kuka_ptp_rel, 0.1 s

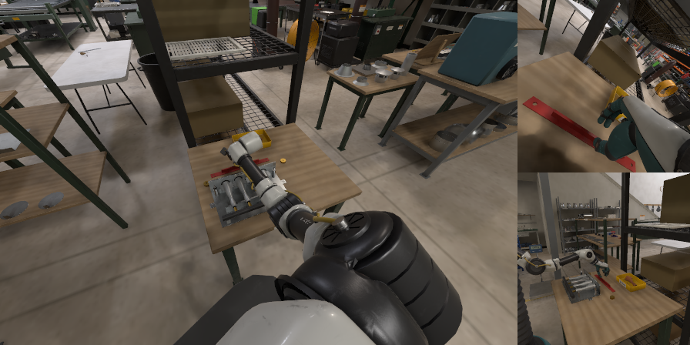R joints 30 21 68 8 -57 14, 603 -438 60, 9 -3 -100, 94 -33 10, 25, tips 15 27 124, 24 67 125, 6 67 125, -10 40 66, -22 39 60. Torso joints 440. Base. Head -42 47. Camera 51 -59 682, 50 -46 -73, -67 -74 0

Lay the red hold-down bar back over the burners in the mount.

PTP_REL {A1 0.06, A2 -0.25, A3 -1.53, A4 -0.14, A5 1.47, A6 -0.14}
GRIP(19.8)
SET_thumb({thumb_x 0.6, thumb_y 5.9, thumb_z -1.5})
SET_index({index_x -0.5, index_y -3.3, index_z -1.0})
SET_middle({middle_x 0.0, middle_y -2.3, middle_z -1.0})
SET_ring({ring_x 0.0, ring_y 0.5, ring_z -1.1})
